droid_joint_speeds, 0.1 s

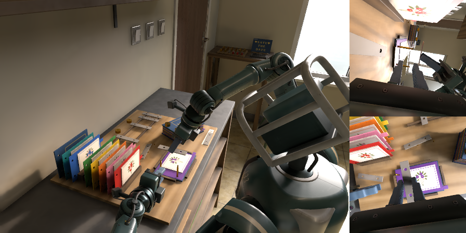R joints 145 13 -116 107 -62 58 61, 413 23 112, 39 15 -91, 37 -93 1, 21. L joints 115 84 -123 138 -20 14 8, 376 123 69, 40 -90 -18, -2 -21 98, 24. Torso joints 219. Base. Camera -79 580 625, 59 -66 -47, -73 -68 4

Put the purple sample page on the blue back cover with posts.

[0.03, -0.31, 0.01, -0.01, 0.02, -0.15, 0.25, 1.00, 0.04, 0.57, 0.08, -0.13, 0.14, 0.69, -0.90, 0.85, -0.002, 0.000, 0.000, 0.00]
